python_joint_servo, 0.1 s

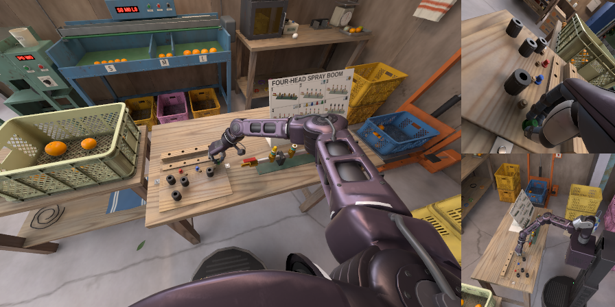R joints 79 27 -107 75 120 -40 -58, 518 -19 19, 0 0 -100, 6 100 0, 7, tips 12 26 104, 20 45 106, 5 46 105, -8 34 55, -18 33 50. Torso joints 666. Base. Head -9 52. Camera 126 -14 572, 61 -10 -79, -16 -99 0
arm.servo_j([1.380, 0.476, -1.874, 1.310, 2.088, -0.696, -1.008])
arm.gripper.move(0.007)
arm.move_thumb(0.012, 0.026, 0.104)
arm.move_index(0.020, 0.045, 0.106)
arm.move_middle(0.005, 0.046, 0.105)
arm.move_ring(-0.008, 0.034, 0.055)
arm.move_little(-0.018, 0.033, 0.050)
torso.move(0.666)
base.move(0.000, 0.000, 0.000)
head.move(-0.160, 0.909)

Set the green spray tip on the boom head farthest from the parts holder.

arm.servo_j([1.390, 0.483, -1.875, 1.323, 2.085, -0.699, -0.998])
arm.gripper.move(0.000)
arm.move_thumb(0.014, 0.039, 0.101)
arm.move_index(0.019, 0.042, 0.104)
arm.move_middle(0.005, 0.044, 0.103)
arm.move_ring(-0.008, 0.034, 0.052)
arm.move_little(-0.018, 0.033, 0.049)
